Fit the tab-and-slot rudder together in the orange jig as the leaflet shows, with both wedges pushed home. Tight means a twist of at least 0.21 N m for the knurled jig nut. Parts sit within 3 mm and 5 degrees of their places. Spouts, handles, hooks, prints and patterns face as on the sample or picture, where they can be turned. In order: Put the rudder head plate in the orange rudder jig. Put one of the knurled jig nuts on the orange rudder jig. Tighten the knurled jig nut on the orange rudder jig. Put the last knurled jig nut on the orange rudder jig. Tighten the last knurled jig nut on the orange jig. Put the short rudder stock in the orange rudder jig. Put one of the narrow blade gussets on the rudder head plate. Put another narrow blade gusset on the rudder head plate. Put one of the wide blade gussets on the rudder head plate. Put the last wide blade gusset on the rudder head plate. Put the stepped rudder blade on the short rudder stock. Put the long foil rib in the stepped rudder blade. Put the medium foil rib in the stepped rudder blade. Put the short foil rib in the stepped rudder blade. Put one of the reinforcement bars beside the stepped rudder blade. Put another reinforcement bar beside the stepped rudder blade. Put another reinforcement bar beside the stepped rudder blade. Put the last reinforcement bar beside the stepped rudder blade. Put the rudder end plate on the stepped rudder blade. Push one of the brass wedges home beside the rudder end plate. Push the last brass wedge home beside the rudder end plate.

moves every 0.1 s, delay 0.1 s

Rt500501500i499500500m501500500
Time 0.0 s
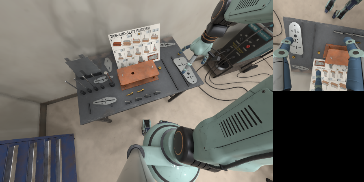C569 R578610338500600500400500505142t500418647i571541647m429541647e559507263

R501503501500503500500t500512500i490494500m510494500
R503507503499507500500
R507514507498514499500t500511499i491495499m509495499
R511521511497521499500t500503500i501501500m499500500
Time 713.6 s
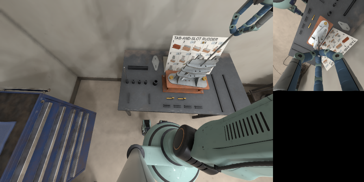C569 R598561334500600500504500600002t500493646i509505646m492505646e560505256

hold
R502507500
R503515501t500514491i480489486m519491488
R502520501t500512493i483491488m516492490
R501523500t500511494i484492490m514493492
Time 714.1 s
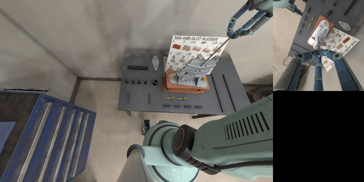C569 R599565335500600500504500600002t500493646i509505646m492505646e560505256

R501525500t500510495i486492491m513494492
R500524500t500509495i487492492m513495493
R500524500t500508495i487493492m512495493
R500525500i488493493m512495494
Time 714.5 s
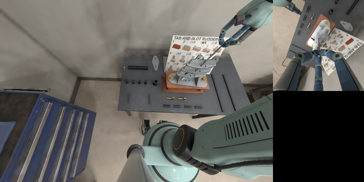C569 R599576335500600500504500600002t500492646i509505646m491505646e560505257

R500525500501501500500t500508496i488494493m511495494
R500524499503501500500
R500519498509500500500
R500516497514500499500t500508496
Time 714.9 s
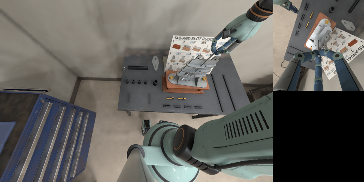C569 R599587334500600503505497600003t500492646i509505646m491505646e560505257

R500516497517500499500i489494493
R499516497518500499500t500507496
R499517498519500499500
R500517498518500499500
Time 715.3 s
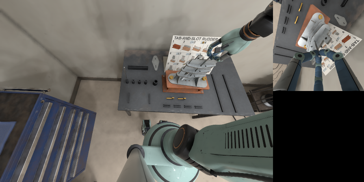C569 R598594334501596528504472596003t500493646i509506646m491505646e556503248

R501516498515500499500
R500515498513500499500
R500515499509500500500
R500515499506500500500
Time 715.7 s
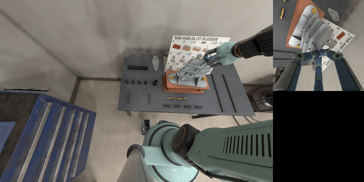C569 R599601334502588548504452588003t500493645i510506647m491506647e553502243

R501514500
R500513500500500500500t500505498i487494493
R499510500499500500500
R500507500
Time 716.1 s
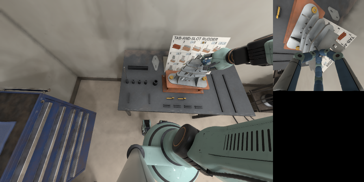C569 R599607334502586551504449586003t500493645i510506647m491506647e554503245

hold
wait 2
Rt500502499i493497496m506497497
Rt500501500i499500500m501500500
Rt500498500i502501500m498501500
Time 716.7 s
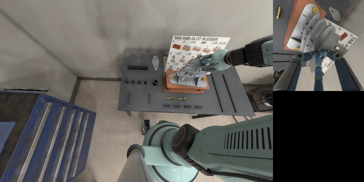C569 R599608334502586550504450586004t500493645i510506647m491506647e555503246

Rt500496500i504502500m497502500
Rt500492500i505503499m495502499
Rt500492500m495502499
Rt500495501i503502500m497502500
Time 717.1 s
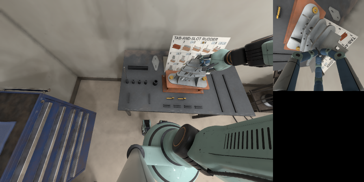C569 R599608334502586550504450586013t500488645i514508646m487507647e555503246

Rm499501500
Rt500499501
hold
Ri499500500
hold
R500496499
R500489497
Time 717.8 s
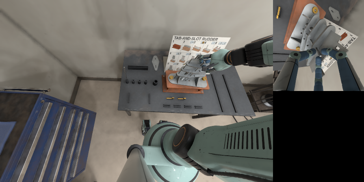C569 R599608334502586550504450586018t500484646i515509646m485509646e555503246

R499484495m501500500
R499484496
R500489497
R500495499
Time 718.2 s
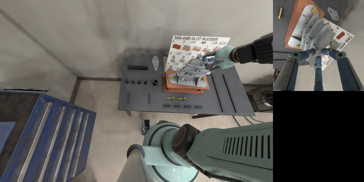C569 R599602332502586551504449586017t500484646i514509646m486509646e552502242

hold
hold
hold
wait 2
R498491500499500500500t500499500i501500500m499500500
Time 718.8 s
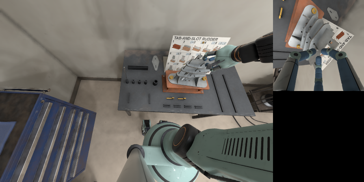C569 R598601332502586550504449586017t500484647i514509646m486509646e551502241

R492484499498498499500
R472492495496493496500
R452505492494488494500
R441510491493485493500
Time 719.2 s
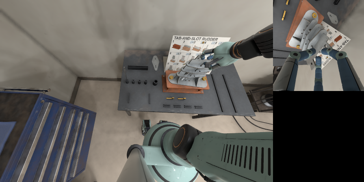C569 R590598330502588547496453588019t500483647i515509646m485509646e549502236

R438511490492484493500
R438512490491483494500
R439512491491483494500
R438512492491483495500
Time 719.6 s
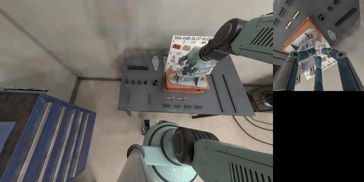C569 R564603326502593536470466589019t500483647i515509646m485509646e551502228

R437513495492483496500
R437513500492482496500
R437513506491482496500
R437512513491482497500
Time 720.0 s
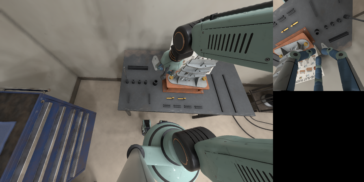C569 R537608325502597526445479581019t500483647i515509646m485509646e556502234

R438512518491482498500
R440513520491482499500
R440513521491482499500
R439512522492482499500
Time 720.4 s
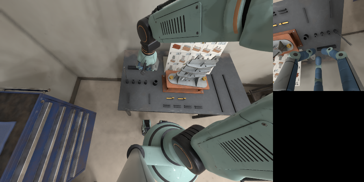C569 R510613331501599513425492566019t500483647i515509646m485509646e549505255

R440512522492482500500
R446512520493484501500
R454512517494486501500
R472514510496491501500
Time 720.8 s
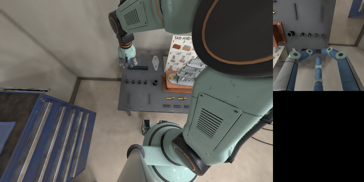C569 R486618340501600502411500546019t500483647i515509646m485509646e533514274

R488515504
R497509501500499501500
R500503500
hold
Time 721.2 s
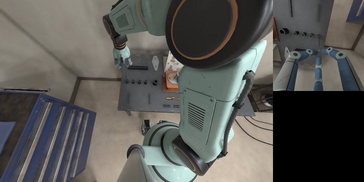C569 R480623341501600500409501540019t500483647i515509646m485509646e527520280

hold
R500508501
R499515502
R499517503
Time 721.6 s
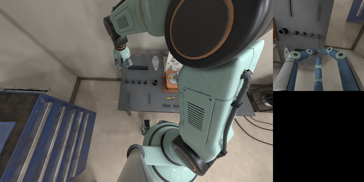C569 R480625342500600500409500540019t500483647i515509646m485509646e527520281

R499515502
R499509501
R500503500
hold
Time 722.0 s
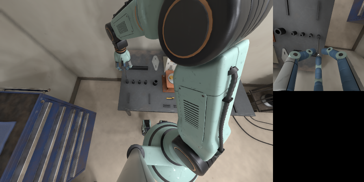C569 R480630342500600500409500540019t500483647i515509646m485509646e525522283

hold
Rt500505500i496498500m504498500
hold
Rt500505500m504498500
Rt500505500i496498500m504497500
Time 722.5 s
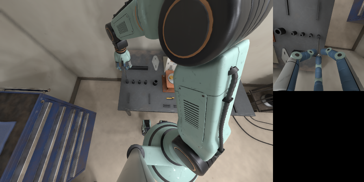C569 R480630342500600500409500540012t500487647i513507646m488507647e525522283

Rt500505500i496498500m504497500
Rt500505500i496498500m504497500
Rt500501500i499499500m501500500
Rt500503498i495497497m505497497
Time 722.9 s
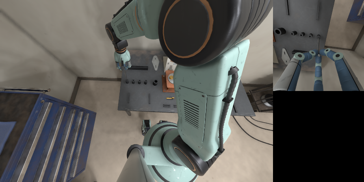C569 R480630342500600500409500540005t500491647i510506647m491505647e525522283

Rt500506496i491494494m509495494
Rt500509495i489493493m512493493
Rm511494493
Ri490494494
Rm510495494
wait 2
